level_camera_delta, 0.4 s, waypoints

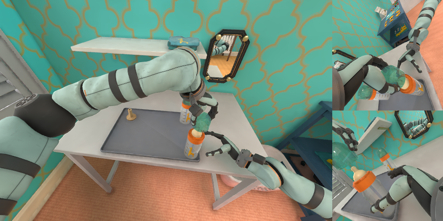R 168 396 262, -98 17 11, 11 1 99, 81, tips 13 -11 103, 18 89 104, 4 90 105. L 123 269 264, 0 100 0, -91 0 -41, 49, tips 14 -9 105, 18 -70 105, 4 -70 105. Camera 488, 1 66 75, 100 -2 0

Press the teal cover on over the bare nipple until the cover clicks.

R500500500t500500500i500500500m500500500 L500504500500500500485t500488499i500508500m500503500
